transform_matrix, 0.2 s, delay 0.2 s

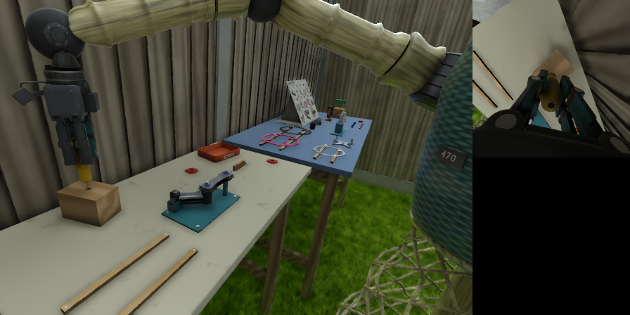R 936 -75 160, 0 -1 -100, 27 -96 0, 24. Camera 609 415 369, -2 -93 -38, -100 0 6
matrix: 0.964 0.265 -0.003 0.936 0.265 -0.964 -0.006 -0.075 -0.004 0.005 -1.000 0.160; gripper: 0.024

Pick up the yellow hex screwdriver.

matrix: 0.964 0.265 -0.002 0.936 0.265 -0.964 -0.006 -0.075 -0.004 0.005 -1.000 0.173; gripper: 0.015
